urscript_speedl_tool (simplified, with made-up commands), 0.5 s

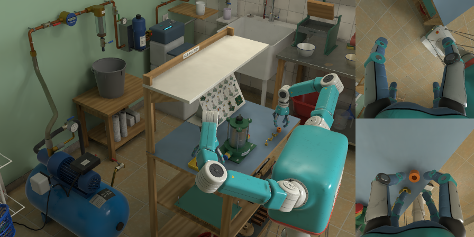R 620 1424 2125, -1 100 0, 62 0 -78, 52, tips 0 -32 123, 32 0 123, 0 33 123, -33 0 123. L 134 1173 1463, 0 100 0, 47 0 88, 126, tips 0 73 123, 73 0 123, 0 -73 123, -73 0 123. Base. Camera 1486, 0 55 84, 100 0 0

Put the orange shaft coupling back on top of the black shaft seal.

right: speedl(in_tool([0.001, -0.001, 0.007, 0.00, 0.00, 0.00]), a=5)
right: rq_move(149)
right: set_thumb([0.000, 0.000, 0.000])
right: set_index([0.000, 0.000, 0.000])
right: set_middle([0.000, 0.000, 0.000])
right: set_ring([0.000, 0.000, 0.000])
left: speedl(in_tool([0.000, 0.000, 0.000, 0.00, 0.00, 0.00]), a=5)
left: rq_move(0)
left: set_thumb([0.000, 0.000, 0.000])
left: set_index([0.000, 0.000, 0.000])
left: set_middle([0.000, 0.000, 0.000])
left: set_ring([0.000, 0.000, 0.000])
set_base([0.000, 0.000, 0.000])
